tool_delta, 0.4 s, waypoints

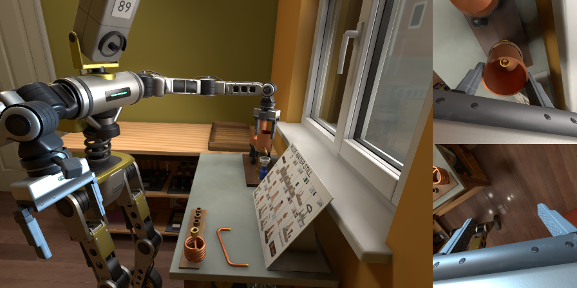R -262 316 368, 19 98 -7, -34 0 -94, 110. L 233 358 1073, 0 100 0, 78 0 -62, 70. Base. Camera 579, 1 36 93, 100 -2 0

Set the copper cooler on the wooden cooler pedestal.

R500500500 L500500501500500500521 B500500500
